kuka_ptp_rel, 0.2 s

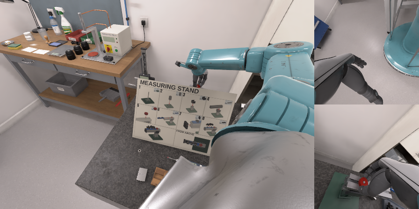R joints 7 87 -23 90 49 -78 106, 338 -670 1008, 0 -1 -100, -7 -100 1, 26, tips 14 25 125, 21 67 126, 5 65 126. L joints -26 29 -32 62 -1 -16 43, 9 325 582, -47 0 -88, -88 0 47, 96, tips 15 12 123, 21 -106 124, 4 -106 125. Torso joints 419. Base. Head -48 45. Camera 89 -60 1478, 47 -53 -71, -74 -67 0

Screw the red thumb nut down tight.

R: PTP_REL {A1 -0.58, A2 -0.10, A3 0.76, A4 0.05, A5 0.06, A6 -0.60, A7 0.28}
R: GRIP(26.9)
R: SET_thumb({thumb_x -1.1, thumb_y -4.0, thumb_z 0.3})
R: SET_index({index_x 0.1, index_y 2.8, index_z 0.2})
R: SET_middle({middle_x -0.1, middle_y 2.2, middle_z 0.4})
L: PTP_REL {A1 -0.05, A2 -0.04, A3 0.07, A4 -0.06, A5 -0.08, A6 0.11, A7 0.01}
